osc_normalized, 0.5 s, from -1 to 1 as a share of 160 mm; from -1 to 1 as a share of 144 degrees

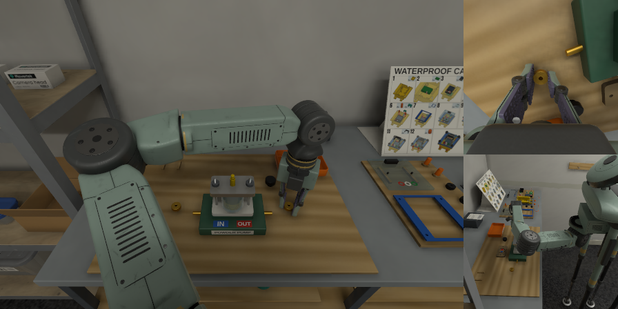R 611 -152 890, 0 0 -100, 37 93 0, 23. Base. Head 0 39. Camera 242 0 1356, 78 0 -63, 0 -100 0

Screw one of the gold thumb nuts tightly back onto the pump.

[-0.012, 0.057, 0.321, 0.000, 0.000, 0.136, 0.77, 0.000, 0.000, 0.000, 0.000, 0.000]
